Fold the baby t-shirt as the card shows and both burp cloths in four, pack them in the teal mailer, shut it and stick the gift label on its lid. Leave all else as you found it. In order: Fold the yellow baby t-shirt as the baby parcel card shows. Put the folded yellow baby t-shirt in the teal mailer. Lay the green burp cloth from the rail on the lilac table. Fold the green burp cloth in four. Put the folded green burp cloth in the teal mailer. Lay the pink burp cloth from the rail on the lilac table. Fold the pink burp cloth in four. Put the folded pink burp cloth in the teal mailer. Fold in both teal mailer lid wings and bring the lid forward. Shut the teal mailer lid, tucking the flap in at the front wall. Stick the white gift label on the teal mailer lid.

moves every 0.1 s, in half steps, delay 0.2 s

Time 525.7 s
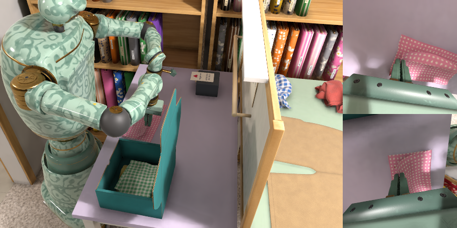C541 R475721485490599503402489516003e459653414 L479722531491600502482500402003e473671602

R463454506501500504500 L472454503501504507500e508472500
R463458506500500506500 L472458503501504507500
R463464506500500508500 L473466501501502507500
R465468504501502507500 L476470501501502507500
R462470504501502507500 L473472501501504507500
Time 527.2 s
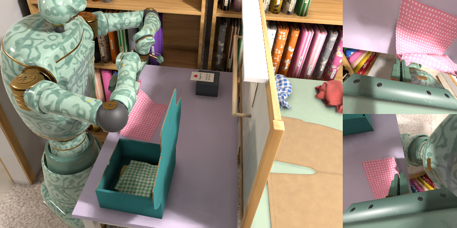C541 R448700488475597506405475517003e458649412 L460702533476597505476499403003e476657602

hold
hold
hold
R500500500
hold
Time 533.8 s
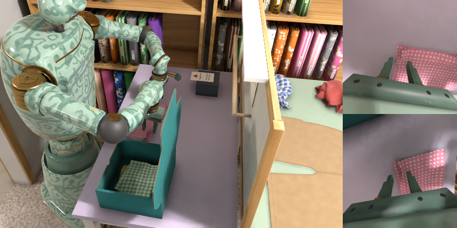C541 R478726481493600504404492527038e457658412 L487727532497600501464500407040e471678601

R506482511500482497500 L484486504
R506490511500478497500 L484494504499498499500
R506494514500474497500 L480498506499498499500
R507494518500472497500 L476500507497498497500
R510494521501472499500 L472500506497496497500
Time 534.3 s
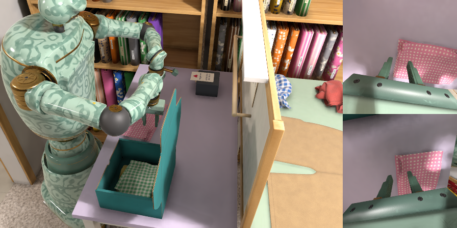C541 R480722484496600502401495509040e459653415 L483724533498600500465499406040e471675604

R510496521501472499500 L470500507497496497500
R511496523500470497500 L467498507497496497500e484508516
R511496525500468497500 L467498507497496497500
R510496527500468497500 L470500507497496497500
R510498527500468497500 L472500506497496497500
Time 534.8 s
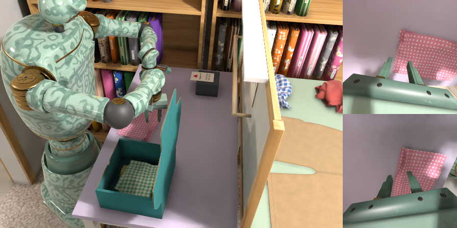C541 R482721490497600502402497482040e462651422 L475724535501600497468498405040e467676608

R510498530500468497500 L473500504497498497500
R510498530501468499500 L476500504497498497500
R508498531501468499500 L482500504499498499500
R507498530500468497500 L486498503499498499500
R507498533499466499500 L490500501
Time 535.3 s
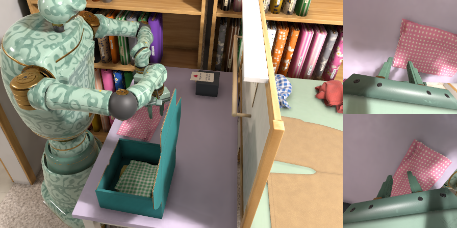C541 R485721498498600502411499455040e464650430 L469724536503600495470496405040e465677610

R504500535500466500500 L493502501
R503500540500464503500 L493502501
R504502541500464503500 L493504501
R504504544499462501500 L494506500
R506506545499462501500 L496506501
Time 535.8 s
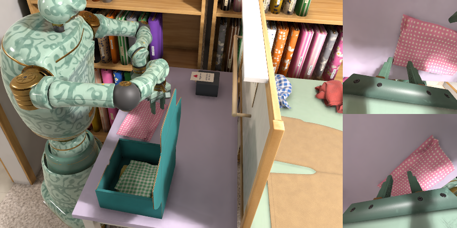C541 R487721507497600500430498429040e465649441 L467725536504600495471496404040e464677611

R504504547499464501500 L496506501
R504504544499466501500 L494508500
R503506542499468501500 L494510500
R503508540500470500500 L496508499
R504508535500472500500 L497508500
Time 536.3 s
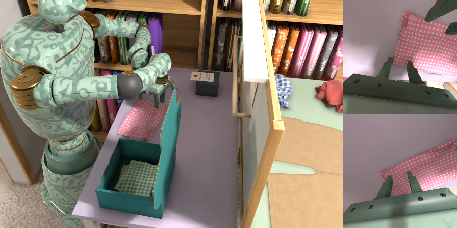C541 R488723519495600497456496410040e465649455 L466727536503600495471496404040e463679611

R503508531500478500500 L497508500
R500510528500488500500 L496508501
R500512525500496500500 L497508500
R500514523 L497506500
R499516521 L497504500
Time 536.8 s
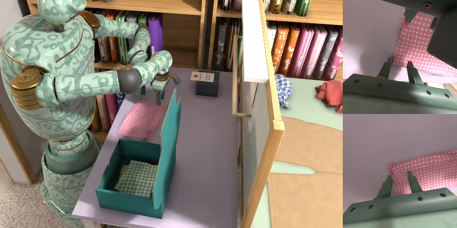C541 R488726527495600496471495405040e463652465 L466729536503600495471496404040e462680612

R499516516 L497504500
R499510510
R499504504
hold
hold
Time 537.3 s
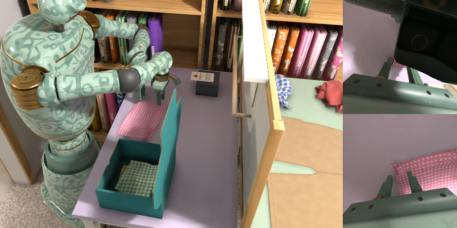C541 R488729531495600496470495405040e462655469 L465730536503600495471496404040e462681612

R500500500
hold
L500500500
R500504500 L503506500499498501500
R503512500 L503512500
R506516500500498500500 L504514501
R506514500 L504514501
R501508499 L503508500
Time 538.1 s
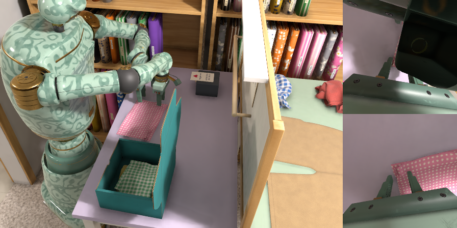C541 R489731531495600497470495405040e461656470 L466732536503600494472495404040e461682612

hold
hold
hold
R500500500 L499500499
R500502500 L499502499
R499504501 L499504499
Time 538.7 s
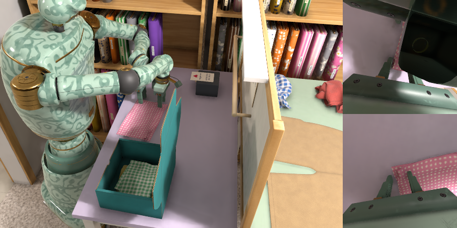C541 R489733531495600497471495404040e461657470 L466734536503600494471495404040e460683612

R497504500 L500504500
R499504499 L500506500
R499504499 L500506500
R500506500 L499506499
R499506501 L497504500
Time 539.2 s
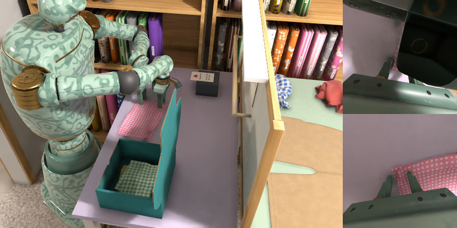C541 R489734530495600497471495404040e461658470 L467735536503600494472495404040e460684612

R500504500500500500495 L497504500499502501495
R499504499 L499504499
R497504497500502500490 L500504497500500500490
R497506497 L499506496
R499506496500500500495 L499504496500500500496
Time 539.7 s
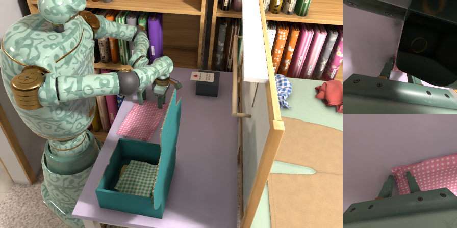C541 R489735530495600496471495405030e461659470 L466736536502600494471495404029e459684612

L499504496
R499504496500500500495 L499504496500500500495
L499504496
R500504497500500500495 L499504496500500500495
R499504496 L499504496
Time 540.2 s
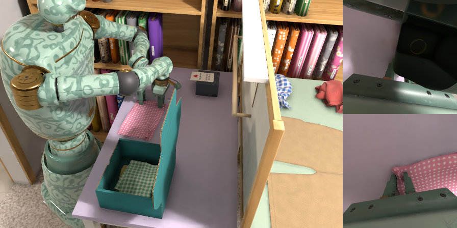C541 R489735530495600496470495405020e461658470 L466736535503600494471495404020e460684611

R499506496501500501495 L500504497500500500496
L499504496
R500504497500500500494 L497504497500500500494
R499504496500500500494 L499504496500500500494
R497504494 L497504494500500500495
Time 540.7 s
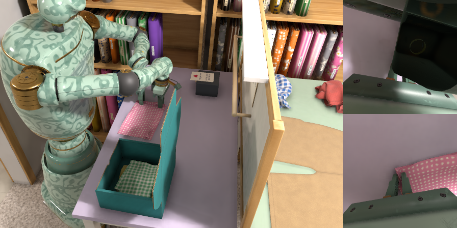C541 R489735529495600496470495405007e461658469 L466736534502600494471495404010e460685610

R497504494 L497504494500500500495
L497504497500500500495
R500504497 L499504499
hold
hold
R500502497 L499502499
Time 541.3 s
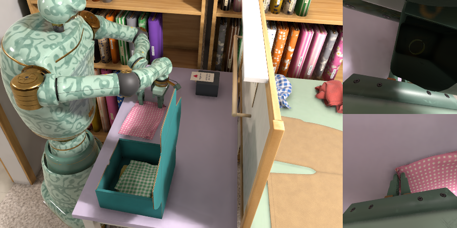C541 R488735528495600496470495405006e462658468 L466736534503600494471495405009e461685609

R500500497501498501500 L499500499501500501500
R499494496 L497494497503498500500
R499488496501498501500 L497488497503498500500
R500484494503498500500 L499482496503500500500
R499482496504498501490 L499482496503500503500
R499482493 L497482494504498501500
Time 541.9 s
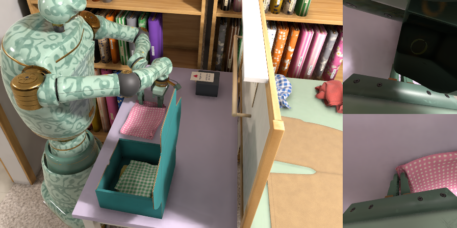C541 R488733527494600497472496404006e463657466 L465734533502600495472496404006e463684608

R499480493504500501500 L496480493504498501500
R497478492504500501500 L494478492504500501500
R497476489504500501500 L494476489506500503500
R496476487506500500500 L494476486506500503500
R497476486507498501500 L496476484507500501500
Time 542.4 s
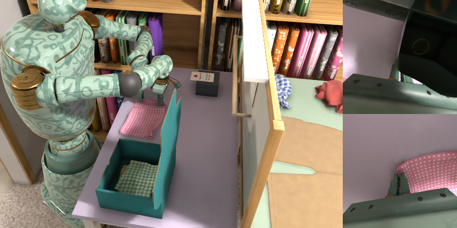C541 R488728526493600501472499404005e464654460 L465729531501600499472499404006e468680604

R496476484507498501500 L496476484
R494478483504500501500 L494478483506500500500
R494480483504500501500 L494480483507498501500
R494484483504500501500 L494484483
R496488482506500500500 L494486483504500501500
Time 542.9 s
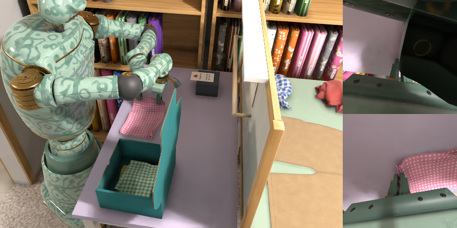C541 R487723522493600506473503404005e465650452 L464723527501600504472504404006e475674596

R496490482506500500500 L493488482506500500500
R494490480506500500500 L493490479e517490463
R493490479504500499500 L494490477504500499500e514492463
R493490479504500499500 L493490479504500499500e514490463
R493490476504500499500 L492490477506500497500e514486460
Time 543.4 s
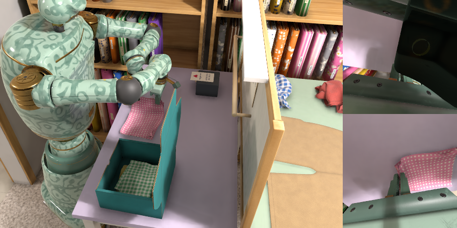C541 R486720517492599510473508404005e466649444 L463720523500600508473508404006e479670587

R493494476504500499500 L490494476504500499500
R493494476506500497500 L492494475504500499500
R493496476506500500500 L492496477504500499500
R493496476506500500500 L493496476504500499500
R493498476 L493498476503500500500
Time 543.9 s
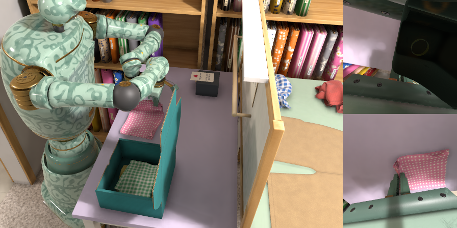C541 R484718511494599515473513404005e465649434 L461719516502599513473513405006e483667577

R493502476504500499500 L492500475503500500500
R492504475 L492504475503500500500
R492504475503500500500 L492506475503500500500
R492506475503500500500 L492506475503500500500
R492508475504500499500 L492506475504500499500e500506463
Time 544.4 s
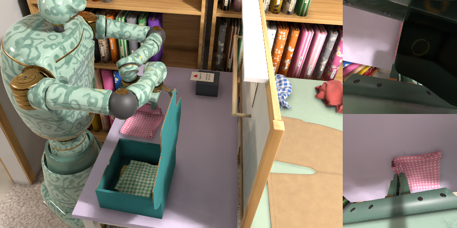C541 R482718504495598518473516405005e463649426 L459719510503599516473516405006e484665568

R492510475 L492508475
R492510475 L492510475
R493508476501500499500 L493510476501500499500
R493510479 L492510477
R492512477 L492512477
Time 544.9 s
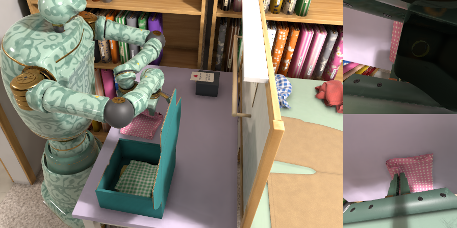C541 R480720498495598520473518405005e461651419 L457721503503598518473518405006e484667559

R493514476 L492514477
R493516476 L492516477
R492518477 L493518476
R493520479 L493520479500500500500
R493518482 L493518482e490522482
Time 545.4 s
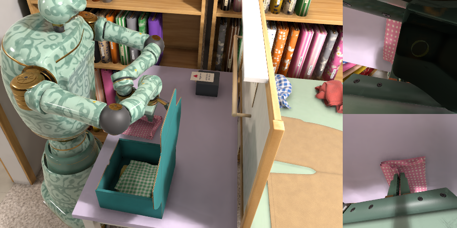C541 R479724492496598521473519406005e458653413 L456725497504598519473519406006e482670553

R494514486 L494512486
R496508490 L496508490
hold
R499500499
hold
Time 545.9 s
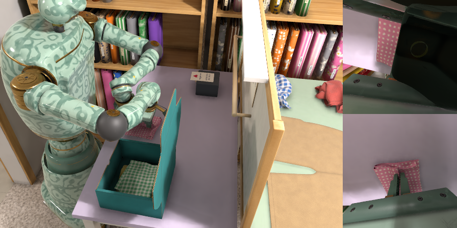C541 R477728488496598520473519405005e457655410 L454729493504598519473519406006e480673550

hold
R499498499503498500500 L499498496
R497498494 L497498494
R496498490 L496498490
R494496489 L496498487500498500500
R496496490 L496498487
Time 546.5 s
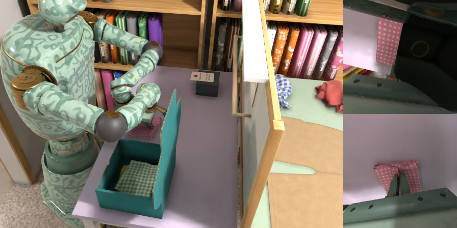C541 R477728487496598522474520405005e456655409 L454729493504598519473519406006e480673549

R496498490 L494498489
R497502492499500501500 L496502490
R499506493 L497506494499500501500
R497512494497500500500 L499512496496500501500
R497516494496500501500 L499514496
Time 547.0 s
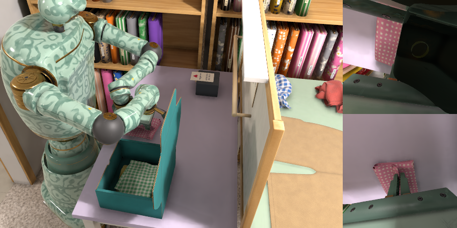C541 R476728484495598521474519405005e455655407 L453729489503598519474519405006e480673546

R497514497 L497512497497500500500
R499510499497500500500 L497510497497500500500
hold
hold
hold
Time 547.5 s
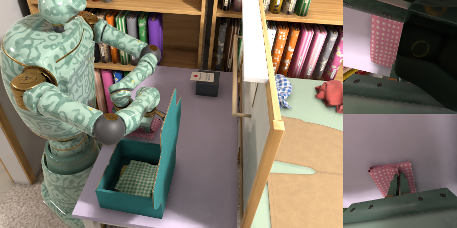C541 R476731483495598518474516405005e456656408 L453732489502599516474516405006e479676547

hold
R499498496500500500510 L500500497499500501510e497510500
R497500492499500499519 L499500493499500501519e496510499
R496500487497500500500 L497500489e496506493
R496498487499500501511 L496498487499500499510
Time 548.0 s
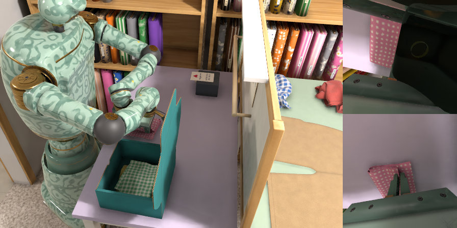C541 R476731483495598518474516405024e455656407 L453732488502599515474515405025e478678547

R494498486499500501500 L494498486
R496498484499500499511 L496498484497500500511
R496498487 L496498487
R497496492499500501500 L497496492499500501500
R499488499496500501500 L497488497496500501500
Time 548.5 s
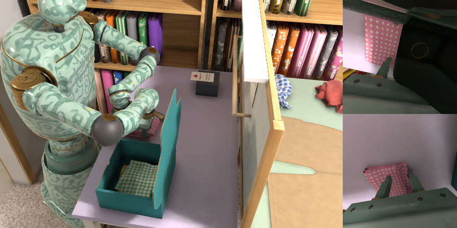C541 R475731479495598517474515405046e454655405 L452732485502599514474514405046e477678544

R500478503493500501500 L500478503493500501500
R501474510493498501500 L501474510493500501500
R504474513493500501497 L503474514493500501497
R506484520492500503500 L506484520493500501500
R508492528492500503500 L507494527493498501500e504514544
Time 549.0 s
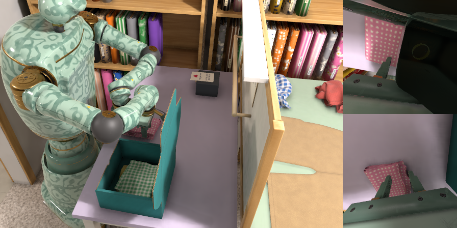C541 R475727480494599512474510404045e456651408 L452728485501600510474510404046e479676548

R510498541490498501500 L510500538493498501500
R513498547492498500500 L510500547492498500500
R514500551492498500500 L513498550492500500500
R513500550492500500500 L511500551492500500500
R511500545492500500500 L511500545493498501500e490518566
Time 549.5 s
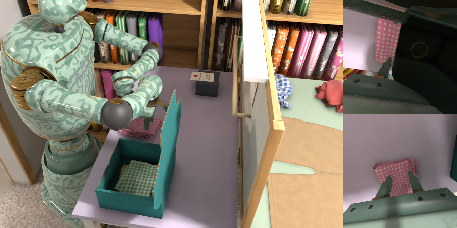C541 R478725489492600504475502403043e462649422 L455726494500600502475502403043e480679562

R511500540492498500500 L508500540493498501500e489518559
R508506534 L508508531494500500500
R506512525496498499500 L506514525496500499500
R506516517 L504518518496498499500
R503516514497498497500 L501516513496498499500
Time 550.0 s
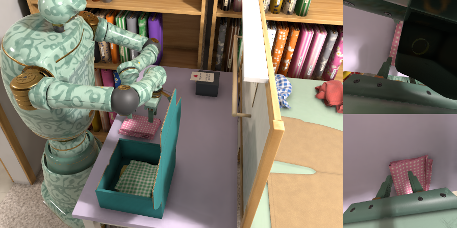C541 R481727499491600498476496403043e465650435 L458728504499600495475495403043e477683577

R501510507 L501510507
R500502503499500499500
hold
hold
R496506499500504500500 L497504500500504500500
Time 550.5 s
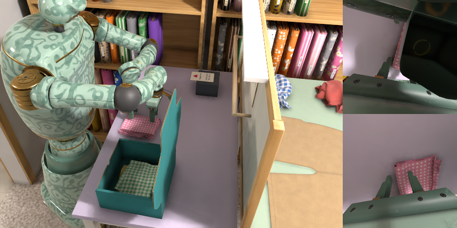C541 R482729502493600495477494403043e465651438 L458730507500600493476493403043e475685580

R493512496500508500500 L496510499500506500500
R494514494500510500500 L494514500500508500500
R494512494500508500500 L496512501501508499500
hold
L499502499
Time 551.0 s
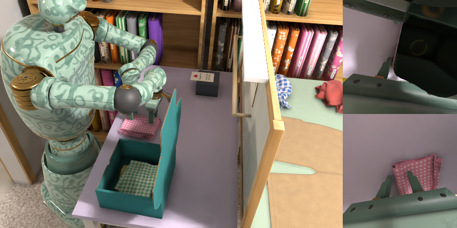C541 R481732501492600496471494404043e465653437 L457732506499600493472493404043e474687580

hold
R500500500
hold
R499502499 L499502501
R497504500 L499504501
R500504500500502500500 L499504501497500500500
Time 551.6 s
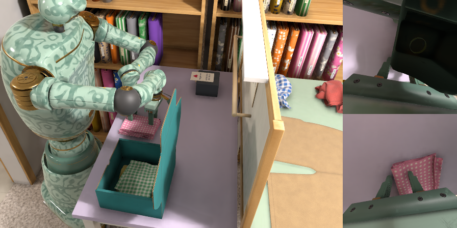C541 R481732501492600496471494405043e465653437 L457733506500600494470494405043e474688580

R500504500 L500504500
R500504500 L500504500
R499506499 L500504500
L500504500
R500504500497500500493 L500504500500500500493
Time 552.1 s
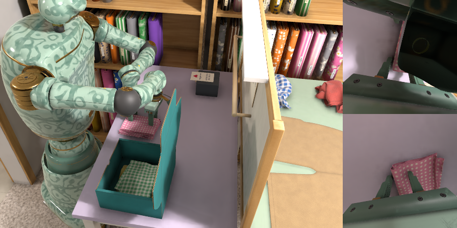C541 R481734500492600496470494405043e465654437 L457734507500600493470493405043e473689581

R499502499 L497502497
R497502497499500501493 L496500496499500501491
R496500493500500500500 L497500494
R497502492500500500494 L499504493500500500494
R499504493 L499504493499500499500
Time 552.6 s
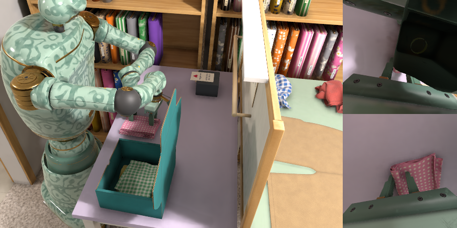C541 R480735500492600495470492405030e465654438 L457735506499600492470492405030e473690581

R497504494499500501494 L497504494497500500494
R496504493497500500500 L497504494
R496504493497500500492 L497504494499500501494
R497502492 L496504493
R499504493499500501492 L496504493499500501492
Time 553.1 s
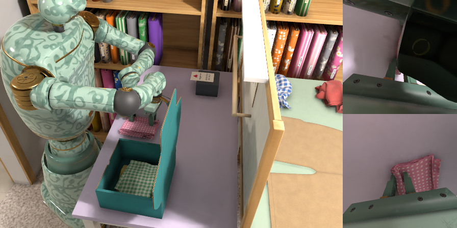C541 R480735498492599493470491405015e465654437 L457736504499600491470491405016e472691580

R499504493499500501492 L496504493499500501492
R497504492497500500493 L496504493499502501493
R499504493497500500493 L496504496499502501493
R500504494499500501493 L497504497500500500493
hold
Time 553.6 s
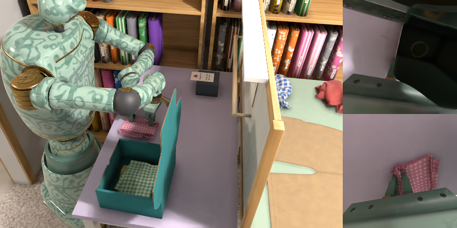C541 R479735497491599492470489405013e465654436 L456736503499599489470489405014e472692579

hold
hold
R503498497501500499500 L499498499
R506492494 L501492496
R510484490504500499500 L507482490503500500500
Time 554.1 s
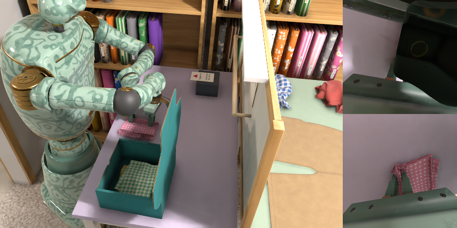C541 R479734497491599492470489405013e465654436 L456736503499599489470489405014e472691579

R513474490504500499500 L511472489504500499500
R516468490504500499500 L514466489504500496500
R516464490504500499500 L514464489
R517464489504500499500 L517462489503500497500
R518462487504500499500 L518460487504500496500
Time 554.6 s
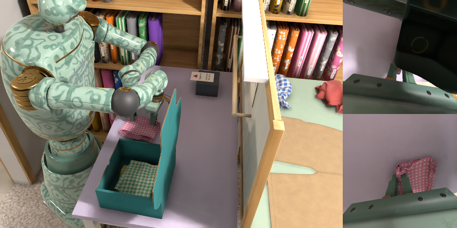C541 R483728494492600495470493405012e464650432 L459729500501600492470492405014e477685574

R521458487504500499500 L520458486504500496500e518464476
R521454487504500499500 L521456487504502496500
R520452489506502500500 L520454489504502496500
R518452490506502500500 L518452493504502496500
R514452492504506499500 L514450497504504496500
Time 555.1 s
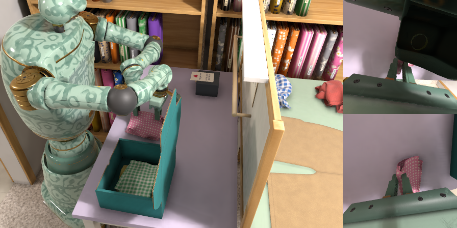C541 R488717491493600499469497405012e463644427 L465718497504600495469497405014e482674568

R511450494504510499500 L514450503503510497500
R508450497504512499494 L513450507504514499500e507460499
R507450499506514497495 L514450511506514497500e507460501
R507448499506514497495 L511448511506514497500e507456501
R506450500506516497500 L510450513506514497500e506454503
